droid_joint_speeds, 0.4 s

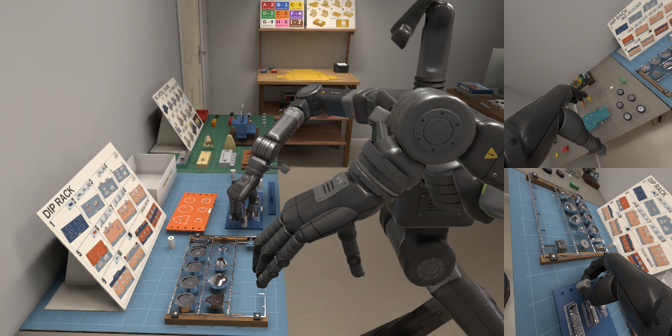R joints 77 60 -101 115 59 -37 22, 423 -176 40, 0 0 -100, 71 71 0, 9, tips 16 35 124, 23 60 125, 6 58 125, -10 43 56, -22 42 51. L joints 64 113 -35 116 106 -74 12, 304 473 370, 0 0 -100, -100 0 0, 96, tips 15 12 123, 21 -106 124, 4 -106 125, -13 -107 122, -28 -104 102. Torso joints 301. Base. Camera 365 869 687, 3 -91 -42, -100 -3 0

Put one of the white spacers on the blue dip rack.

[0.00, 0.00, 0.00, 0.00, 0.00, 0.00, 0.00, 0.89, -0.005, -0.031, 0.010, 0.003, 0.019, 0.005, 0.000, 0.014, 0.005, 0.000, 0.000, 0.000, 0.000, 0.000, 0.000, 0.00, 0.00, 0.00, 0.00, 0.00, 0.00, 0.00, 0.00, 0.000, 0.000, 0.000, 0.000, 0.000, 0.000, 0.000, 0.000, 0.000, 0.000, 0.000, 0.000, 0.000, 0.000, 0.000, 0.000, 0.000, 0.000, 0.000]
